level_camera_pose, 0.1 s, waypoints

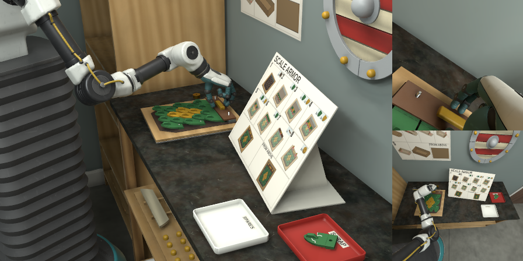R 51 700 1624, 4 100 2, 97 -4 25, 30, tips 15 23 124, 23 68 126, 6 68 125, -10 41 62, -22 40 57. Base. Camera 748, -2 44 90, 100 4 0
R513675656504600502597496525030t500500500i500500500m500500500r500500500l500500500 B500500500

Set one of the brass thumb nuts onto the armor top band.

R513675656503600501597497525027t500502500i500501500m500501500r500500503l500500502
